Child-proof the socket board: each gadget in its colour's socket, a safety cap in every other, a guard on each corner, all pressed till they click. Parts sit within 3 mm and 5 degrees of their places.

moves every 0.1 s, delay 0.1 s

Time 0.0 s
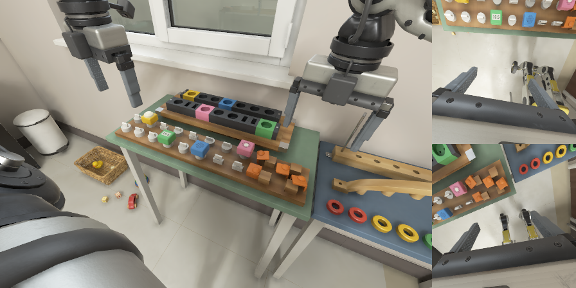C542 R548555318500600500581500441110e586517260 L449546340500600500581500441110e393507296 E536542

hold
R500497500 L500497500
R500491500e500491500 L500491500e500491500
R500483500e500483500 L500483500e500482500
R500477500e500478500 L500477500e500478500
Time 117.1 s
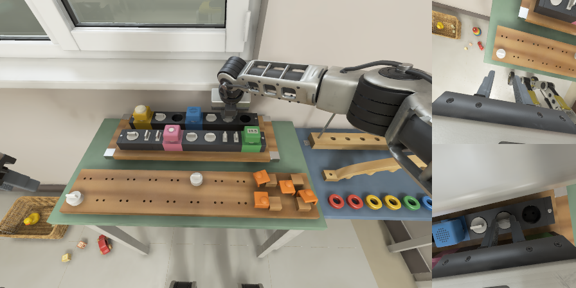C552 R511611370501594535600500497024e562542304 L403585292501599517600500497040e373511220 E502552

R500523499
R500525499
R500521499497499500500
R501510498
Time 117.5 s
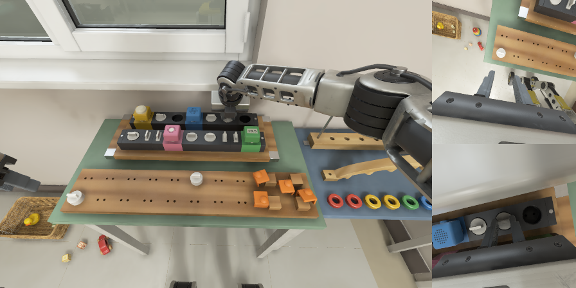C551 R510612371501593537600500497024e562544305 L403585292501598517600500497040e373511221 E502552

R500500498
R500497499
R500497499
hold
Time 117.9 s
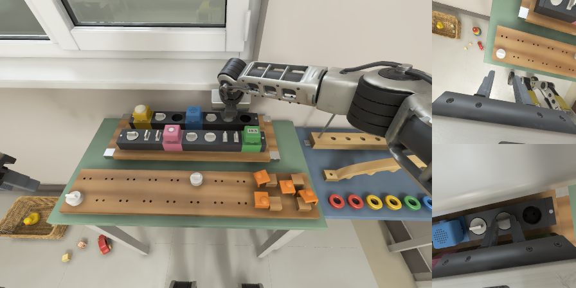C552 R511612370501594535600500498024e563543304 L403585292501599517600500497040e373511220 E502552

hold
R500497499500500500510
hold
hold
hold
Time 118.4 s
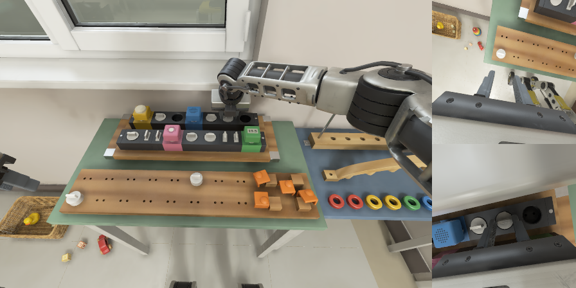C552 R510611370501594535600500498034e563542304 L403585292501599517600500497040e373511220 E502552

R500498500
R500488499
R498478495
R491480481
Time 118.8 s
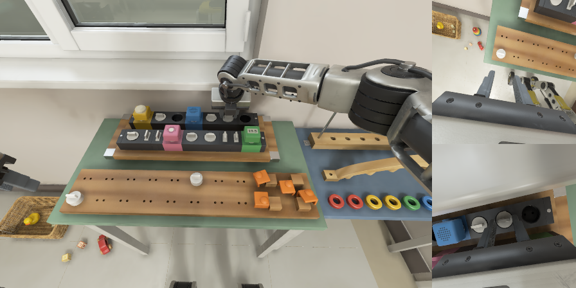C552 R511609370501594535600500498034e563541305 L403585292501599517600500497040e373511220 E502552

R483487467
R480497459e505501499
R479505456499499500505
R478509455499499500500
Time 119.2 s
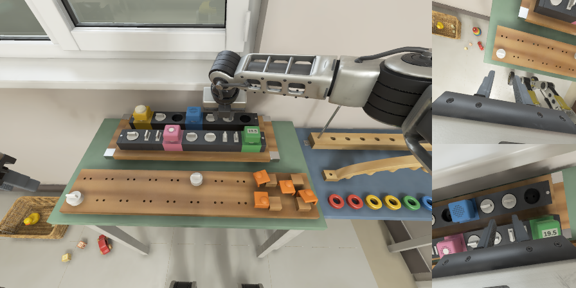C552 R504603357501594535600500498034e567538305 L403585292501599517600500497040e373511220 E502552

R478509455
R478508456
R478508456
R478509455500499500500
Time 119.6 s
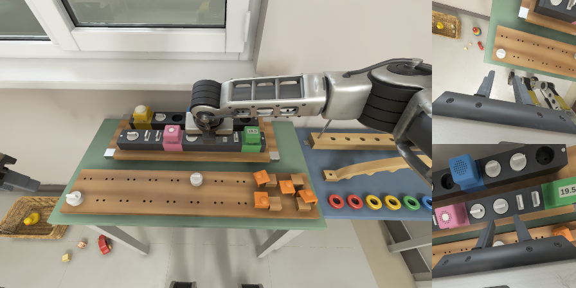C552 R495607337500594534600500499039e564541305 L403585292501599517600500497040e373511220 E502552

R480510458
R485516468
R490522479
R495517490
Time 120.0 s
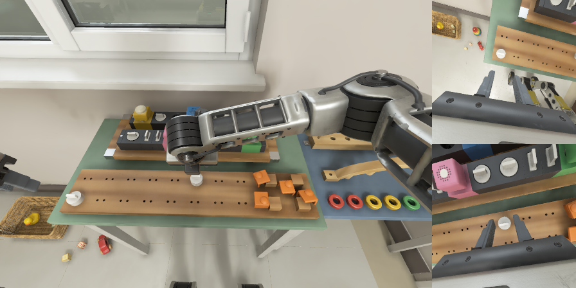C552 R486612320500594535600500499039e557546304 L403585292501599517600500497040e373511220 E502552

R499509498
hold
hold
R500500500
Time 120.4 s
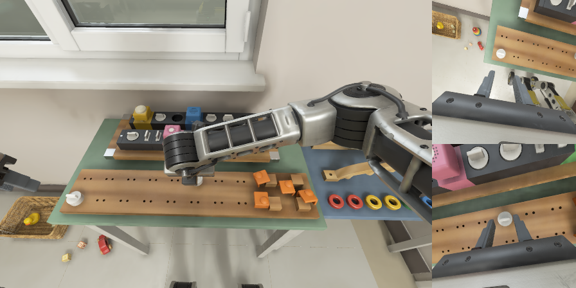C552 R485617317500594535600500499039e555548303 L403585292501599517600500497040e373511220 E502552

hold
R500501500
R500508500
R501514500
R501514500
R500510500
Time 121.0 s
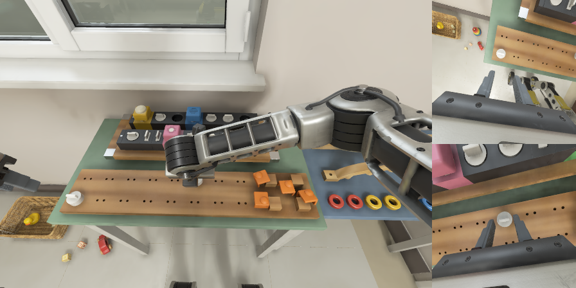C552 R485620317500594534600500499039e555550303 L403585292501599517600500497040e373511220 E502552

R500506500
R500502500
hold
R500500500500500500460
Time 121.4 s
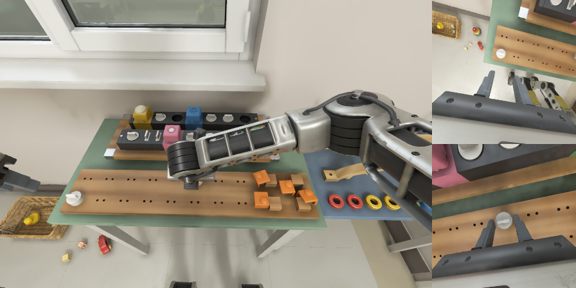C552 R485623317500594534600500499039e554551302 L403585292501599517600500497040e373511220 E502552

hold
hold
hold
R500498500
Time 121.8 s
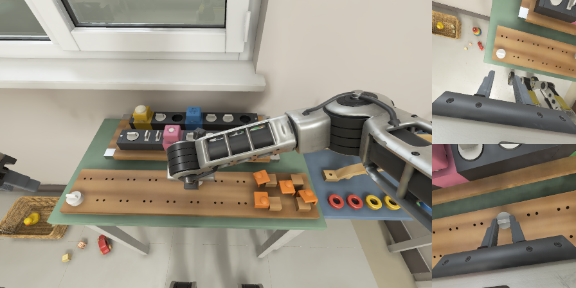C552 R485623317500594534600500499024e554551302 L403585292501599517600500497040e373511220 E502552

R500488500
R500475500
R500462500e504484505
R501454502
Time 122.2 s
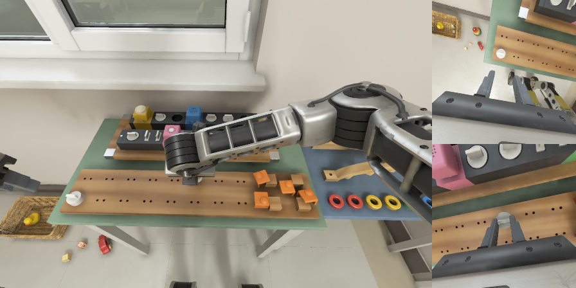C552 R485615317500594535600500499024e555548303 L403585292501599517600500497040e373511220 E502552

R507454508
R513460517
R521476528
R528492536499501500500
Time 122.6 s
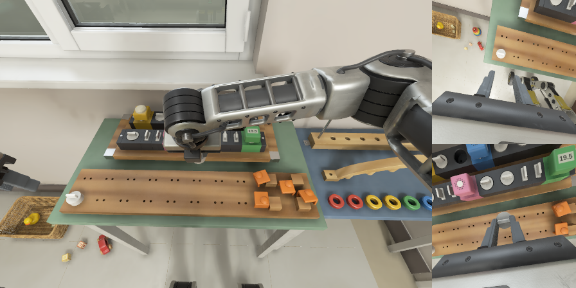C552 R489596322500594534600500500024e560538305 L403585292501599517600500497040e373511220 E502552

R531500540
R531502540
R531502540
R531501540
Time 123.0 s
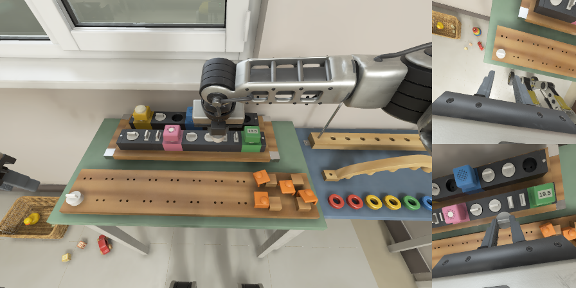C552 R503596340500594533600500499024e571536304 L403585292501599517600500497040e373511220 E502552

R531501540
R531501540501501500500
R530501540
R529503538
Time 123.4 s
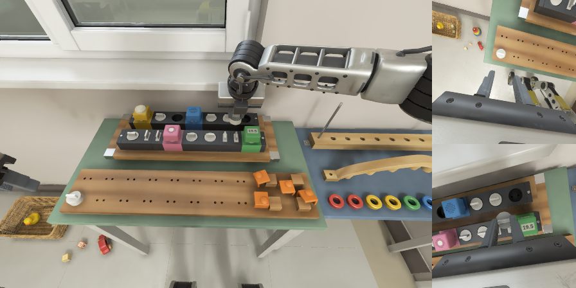C552 R517597358501594534600500498024e577535303 L403585292501599517600500497040e373511220 E502552

R523512530
R515519520
R507516509
R501507502
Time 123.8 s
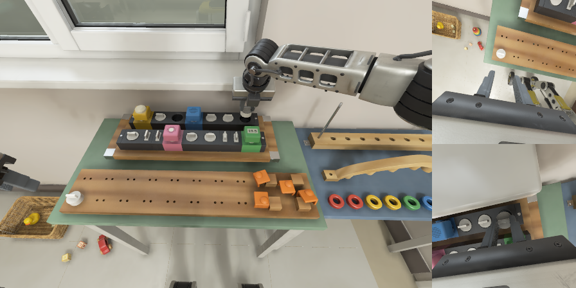C552 R526602369501594534600500498024e577537302 L403585292501599517600500497040e373511220 E502552

R499503499
hold
R500501500
hold
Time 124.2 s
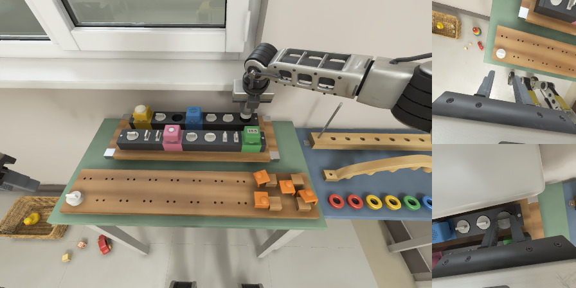C552 R526604369501594534600500498024e577538302 L403585292501599517600500497040e373511220 E502552

hold
R500505500
R500511500
R500515500
R500515501
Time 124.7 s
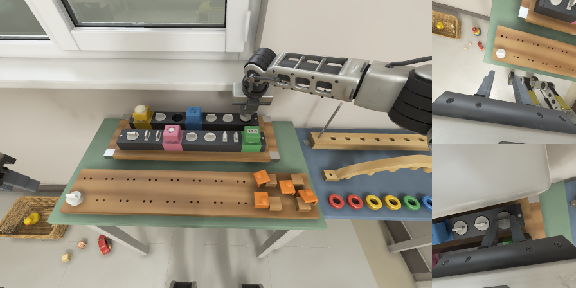C552 R526607369500594534600500498024e577540302 L403585292501599517600500497040e373511220 E502552

R500515500
R500515500
R500517500
R500523499
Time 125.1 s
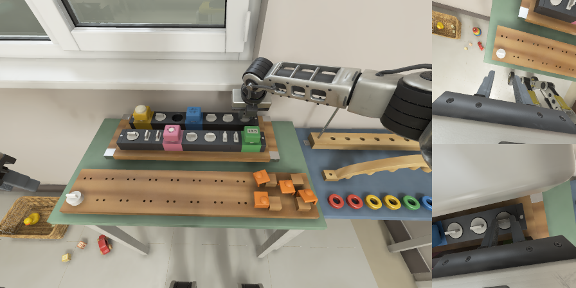C552 R525611370501594535600500498024e575543302 L403585292501598517600500497040e373511221 E502552

R501524499
R500520499
R500510499
R500499499
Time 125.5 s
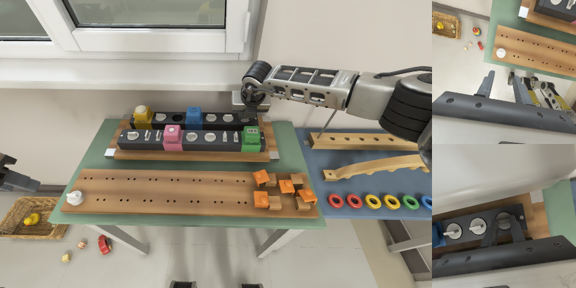C551 R526612371501593537600500497024e575543303 L403585292501598517600500497040e373511221 E502552

R500497499
hold
hold
hold
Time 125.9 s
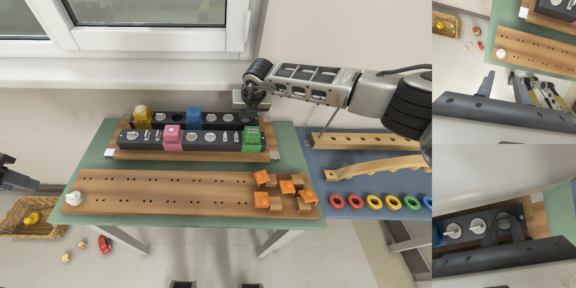C552 R526612370501594535600500498024e575543302 L403585292501599517600500497040e373511220 E502552

R500496499499500500510
hold
R500498499
hold
R500499500 L500502501
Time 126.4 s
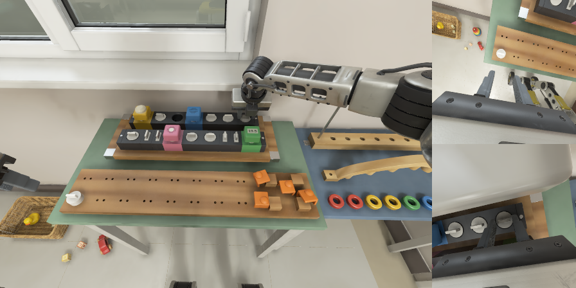C552 R526611370501594534600500498034e575542302 L403585292501599517600500497040e373511220 E502552

R501487499 L499511503502500500500
R504475496 L497521507504500500500
R514473484 L496531511505499500500
R526477471498500500500 L495539514507499500500
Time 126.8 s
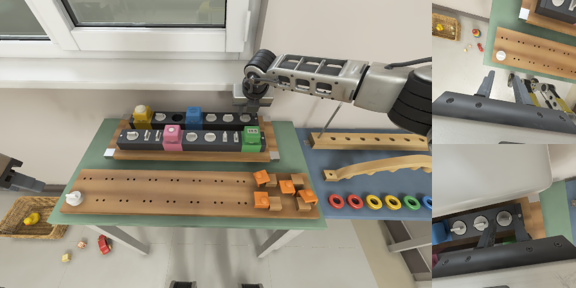C552 R526605369501594534600500498034e578539302 L402590293501598520600500497040e372511222 E502552

R533484464497500500500 L495541516508499500500
R535490461497500500505 L495541515507499500500
R535494459497500500500 L496537512506500500500
R535494459497500500500 L497529508504500500500
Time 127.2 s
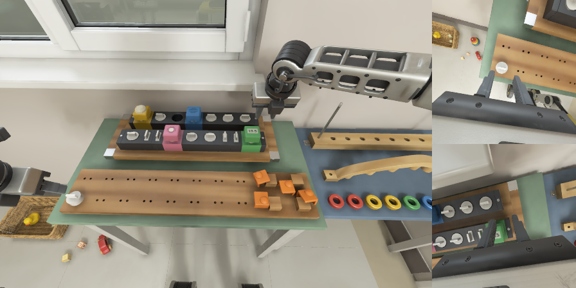C552 R539597354500595531600500498037e596534294 L400608300501595530600500498040e370518230 E502552

R536493459497500500500 L498518504
R536493460497500499500 L499508501501500501500
R536493460497500499500
R536494459497500500500 L500500500
